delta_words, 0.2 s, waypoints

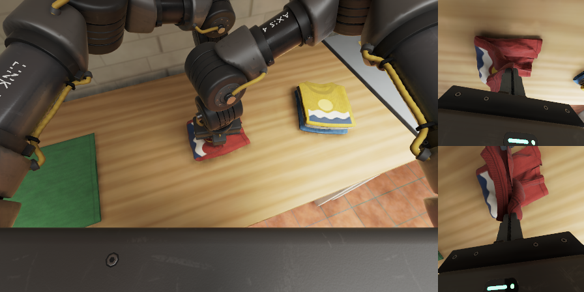R -9 507 322, -4 96 29, 99 -1 17, 3. L -10 509 456, 6 99 -15, 99 -4 16, 2. Base. Head 0 60. Camera 644, 0 87 50, 100 0 0

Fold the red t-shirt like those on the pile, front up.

R left 19 near 1 ccw 2 open 1 L left 24 near 1 ccw 3 open 1 B500500480 E499500
